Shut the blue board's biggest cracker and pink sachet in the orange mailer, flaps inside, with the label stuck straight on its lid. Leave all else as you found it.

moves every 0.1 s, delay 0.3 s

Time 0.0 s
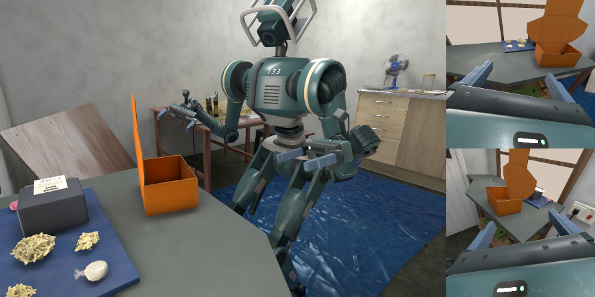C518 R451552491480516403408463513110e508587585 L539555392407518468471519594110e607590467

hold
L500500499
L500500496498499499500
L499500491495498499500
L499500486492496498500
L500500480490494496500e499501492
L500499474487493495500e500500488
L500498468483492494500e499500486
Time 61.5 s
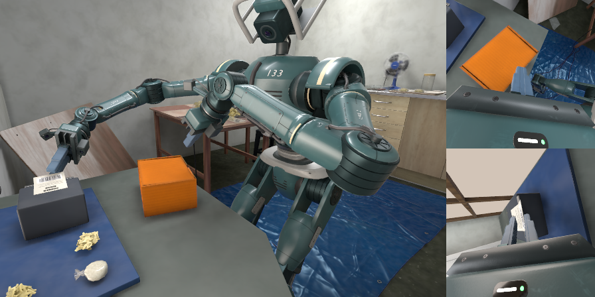C518 R395563394501544410471586542007e430524508 L475552418449574543564500577000e555536345

R500500500
R500497500
R500494500
R501488499
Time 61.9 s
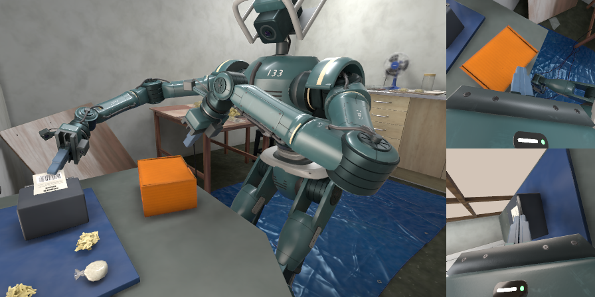C518 R395563393501544410471586542000e430524508 L475552418449574543564500577000e555536345

R501482499
R500475500
R500472501500498500500
R502475501499494500500
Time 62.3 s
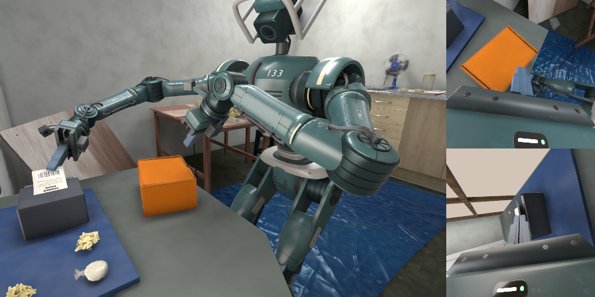C518 R395559393501544410471586542000e430523508 L475552418449574543564500577000e555536345

R505481501499490499500
R509490501499487499500
R513495502498484499500
R516498504497482500500
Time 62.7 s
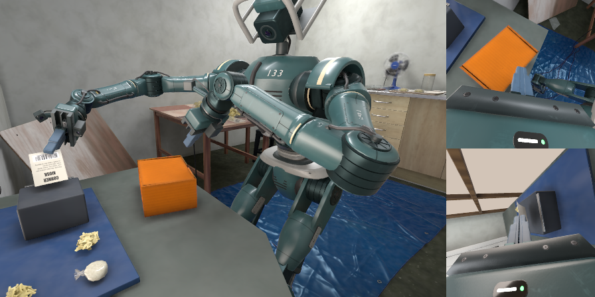C518 R396547394509544410468586539000e430518508 L475552418449574543564500577000e555536345

R518498505497482500500
R521498505498482500500
R524498506498482500500
R526498508498482500500
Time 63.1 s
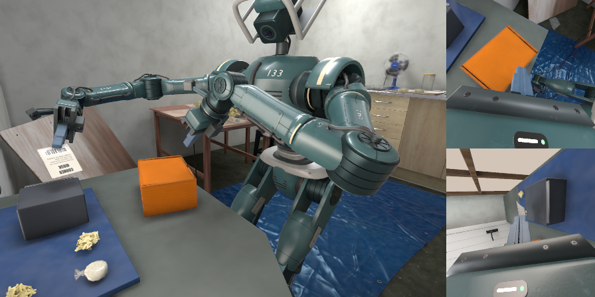C518 R403546396531541414460587527000e430521504 L475552418449574543564500577000e555536345

R528499509499482500500
R530499510499482500500e501498496
R532500511499482501500
R535501512499482501500
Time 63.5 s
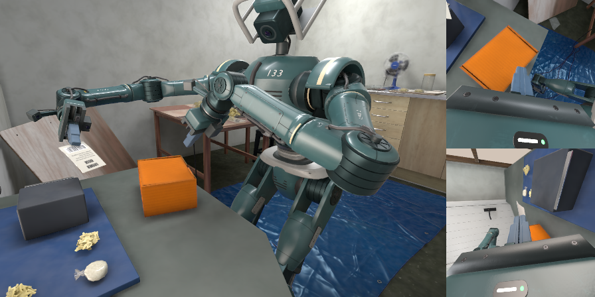C518 R413545399553539424454588513000e430523501 L475552418449574543564500577000e555536345

R537502513500482501500
R538502514501481501500
R539502514501481501500
R542504515501482501500
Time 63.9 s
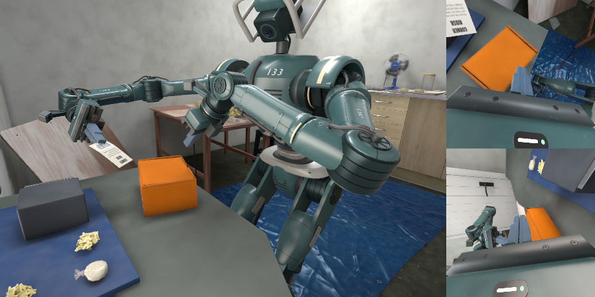C518 R428546404570539441451587499000e430522501 L475552418449574543564500577000e555536346

R542505516502482502500
R540506515502483502500e500497500
R538507513503484501500
R529506510503488501500
